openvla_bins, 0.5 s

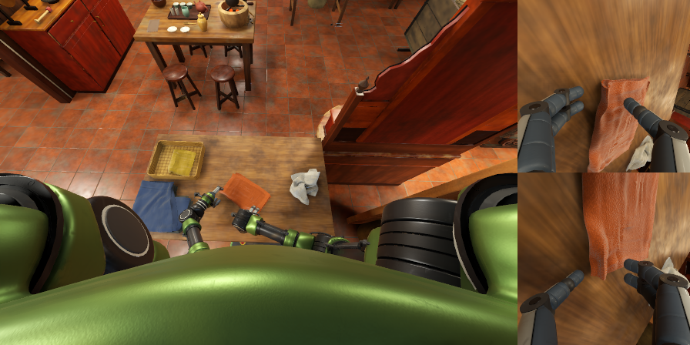R -32 235 955, 29 -12 95, 41 -88 -24, 57, tips 0 -37 146, 12 36 146, -12 36 146. L -229 130 1003, 29 -12 95, 41 -88 -23, 57, tips 0 37 145, 12 -36 147, -12 -36 147. Base. Head 0 66. Camera 1810, 0 -41 -91

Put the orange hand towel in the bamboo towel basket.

125 133 124 128 128 128 114 128 128 128 128 128 128 128 128 128 125 133 124 128 128 128 114 128 128 128 128 128 128 128 128 128 128 128 128 128 128
